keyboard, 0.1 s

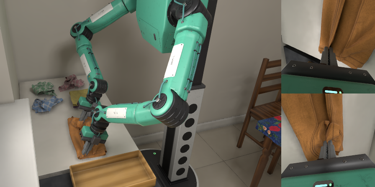R -248 818 1150, -40 91 -13, -84 -42 -36, 2. L -192 832 929, -40 91 -14, 84 42 35, 2. Base. Camera 1633, 3 49 87, 100 -7 0

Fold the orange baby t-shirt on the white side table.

R> d1 r1 z12 L> d1 r1 z15
